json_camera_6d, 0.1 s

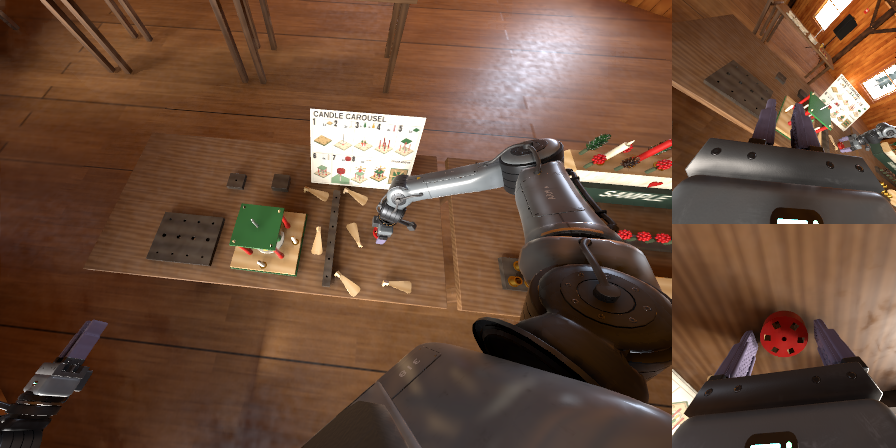R 180 29 907, 0 36 93, -14 92 -36, 80. L -555 237 513, 8 -77 63, 88 -25 -41, 24. Base. Head -35 69. Camera 873, 0 -36 -93
{"right": {"position": [0.180, 0.029, 0.907], "rotation": [0.991, 0.127, -0.051, -0.137, 0.924, -0.357], "gripper": 0.080}, "left": {"position": [-0.555, 0.237, 0.513], "rotation": [-0.474, -0.588, -0.656, 0.877, -0.246, -0.413], "gripper": 0.024}, "base": [0.000, 0.000, 0.000], "head": [-0.611, 1.200]}

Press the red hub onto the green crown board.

{"right": {"position": [0.180, 0.030, 0.909], "rotation": [0.991, 0.128, -0.050, -0.137, 0.923, -0.360], "gripper": 0.080}, "left": {"position": [-0.555, 0.237, 0.513], "rotation": [-0.474, -0.588, -0.656, 0.877, -0.246, -0.414], "gripper": 0.024}, "base": [0.000, 0.000, 0.000], "head": [-0.610, 1.200]}
